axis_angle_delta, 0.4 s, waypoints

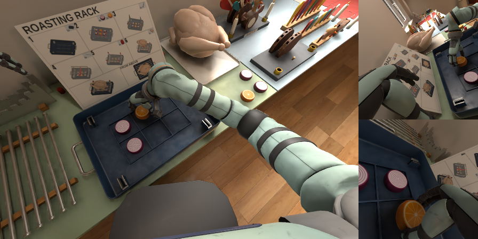R 464 90 51, -1 -1 -100, 35 93 -1, 50, tips 12 9 105, 18 71 105, 4 71 105. L 438 366 255, -4 -19 -98, -77 64 -9, 80, tips 13 7 104, 18 -86 105, 3 -85 105. Base. Head -6 50. Camera 175 -5 513, 46 -7 -89, -11 -99 3

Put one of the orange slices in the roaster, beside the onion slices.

right position: 0.0 0.0 -0.8; rotation: 0.91 -0.29 -0.29 0.1; gripper: 3.5; thumb: 0.1 1.3 -0.1; index: -0.1 -0.9 -0.1; middle: 0.0 -0.5 -0.1
left position: 0.0 -0.1 0.0; gripper: 8.0; thumb: 0.0 0.0 0.1; index: 0.0 0.0 0.0; middle: 0.0 0.0 0.0
base: 0.0 0.0 0.0
